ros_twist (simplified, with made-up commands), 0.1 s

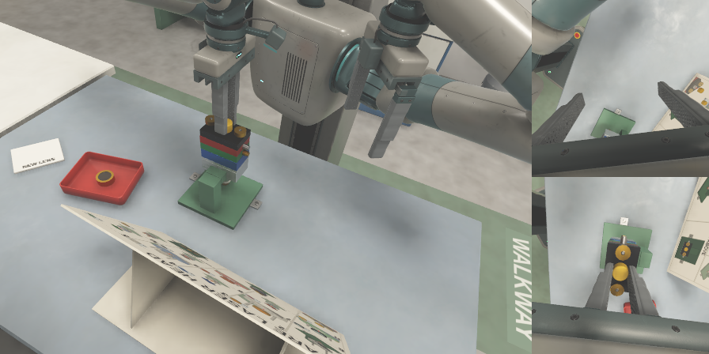R 421 97 1064, 0 0 -100, 96 29 0, 25. L 280 317 1117, 0 0 -100, 62 78 0, 128. Camera 791 497 1495, -54 -41 -73, -68 73 9

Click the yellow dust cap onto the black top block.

right_twist: {linear: {x: -0.003, y: -0.002, z: -0.014}, angular: {x: 0.00, y: 0.00, z: 0.00}}
right_gripper: {position: 0.000}
left_twist: {linear: {x: -0.003, y: -0.002, z: 0.002}, angular: {x: 0.00, y: 0.00, z: 0.00}}
left_gripper: {position: 0.128}
